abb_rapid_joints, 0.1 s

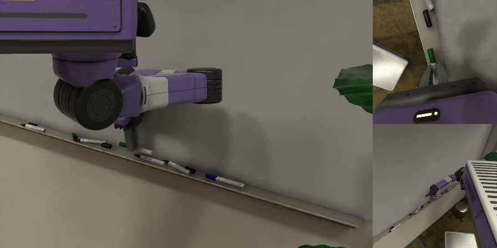R joints -24 86 -99 106 -108 82 -3, 489 506 908, 14 14 -98, 69 69 20, 15. Torso joints 426. Camera 256 -986 1548, 26 90 -34, 96 -26 4
MoveAbsJ [-24.2,86.3,-99.2,105.9,-107.8,81.5,-2.7], vmax, fine, tool0;
g_MoveTo 14.6;
Set_torso [425.9];

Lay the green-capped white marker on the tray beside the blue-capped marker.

MoveAbsJ [-17.0,86.8,-100.1,110.4,-108.4,80.2,-5.1], vmax, fine, tool0;
g_MoveTo 0.4;
